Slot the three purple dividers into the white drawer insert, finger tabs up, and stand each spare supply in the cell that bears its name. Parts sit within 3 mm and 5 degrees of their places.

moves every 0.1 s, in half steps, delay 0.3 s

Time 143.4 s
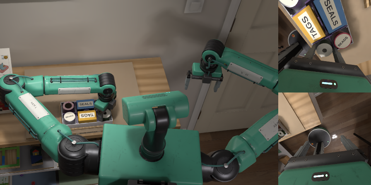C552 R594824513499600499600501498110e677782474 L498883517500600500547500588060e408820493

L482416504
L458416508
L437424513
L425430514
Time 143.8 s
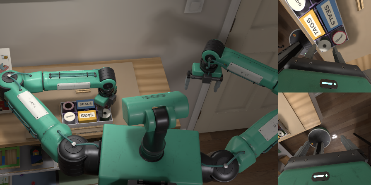C552 R594824513499600499600501498110e677782474 L497870517500600500547500588060e407813493

L429440515
L441450511
L458464508
L474478504e491486486
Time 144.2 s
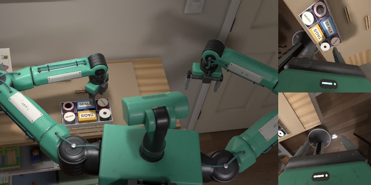C552 R593824513499600499600501498110e677782474 L484855520501600500547499588060e397807483

L486488503
L494492500
L497496499
hold
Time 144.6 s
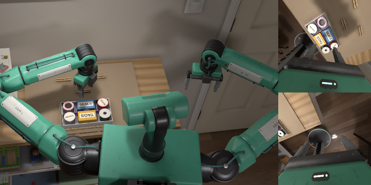C552 R593824513499600499600501498110e677782474 L476848522501600500547499588060e394805478

hold
hold
hold
hold
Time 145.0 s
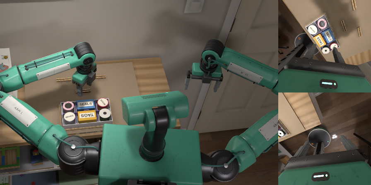C552 R593824513499600499600501498110e677782474 L475847522500600500547500588060e394805478

hold
hold
hold
hold
